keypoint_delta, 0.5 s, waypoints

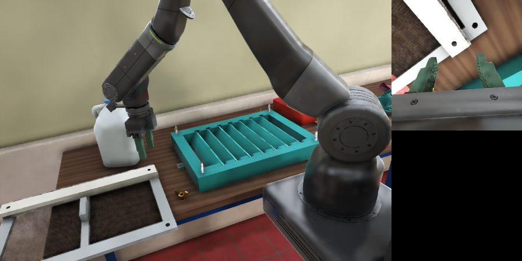R -194 421 733, 1 100 0, 21 0 98, 56. Base. Camera 533, -4 45 89, 100 9 0

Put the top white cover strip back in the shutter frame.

R311513433531501501463501500 B500500500
